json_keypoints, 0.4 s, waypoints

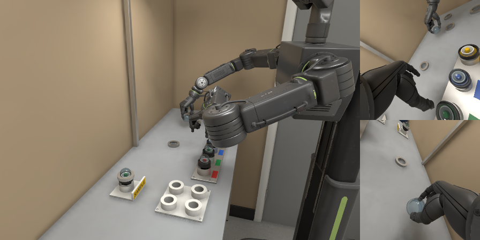R 511 -361 68, 1 -1 -100, 77 64 0, 19, tips 13 17 104, 13 60 105, 6 36 55, -8 33 50, -17 33 45. L 422 -46 122, -1 0 -100, -79 61 1, 45, tips 13 0 104, 13 -79 105, 6 -36 62, -8 -34 53, -18 -33 49. Base. Camera 377 892 547, 13 -92 -37, -99 -14 1
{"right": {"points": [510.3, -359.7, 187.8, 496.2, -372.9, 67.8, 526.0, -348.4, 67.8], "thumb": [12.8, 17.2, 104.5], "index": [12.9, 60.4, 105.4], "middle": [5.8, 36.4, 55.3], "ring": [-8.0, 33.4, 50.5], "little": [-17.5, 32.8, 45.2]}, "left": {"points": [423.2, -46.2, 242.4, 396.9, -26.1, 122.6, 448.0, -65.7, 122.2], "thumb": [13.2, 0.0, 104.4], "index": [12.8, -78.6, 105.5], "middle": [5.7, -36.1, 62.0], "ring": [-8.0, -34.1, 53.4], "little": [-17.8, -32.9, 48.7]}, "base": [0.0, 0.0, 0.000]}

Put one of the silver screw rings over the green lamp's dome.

{"right": {"points": [428.4, -270.9, 210.9, 421.1, -280.3, 90.9, 436.4, -261.8, 90.9], "thumb": [13.6, 32.1, 101.0], "index": [14.4, 45.0, 101.7], "middle": [5.8, 36.9, 53.3], "ring": [-7.9, 33.9, 48.3], "little": [-17.4, 33.7, 43.4]}, "left": {"points": [493.0, -102.1, 208.1, 467.5, -82.2, 88.1, 518.5, -121.6, 88.1], "thumb": [13.2, -0.5, 104.4], "index": [12.9, -78.8, 105.5], "middle": [5.7, -36.2, 61.5], "ring": [-8.0, -34.1, 55.1], "little": [-17.9, -33.0, 49.2]}, "base": [0.0, 0.1, 0.000]}
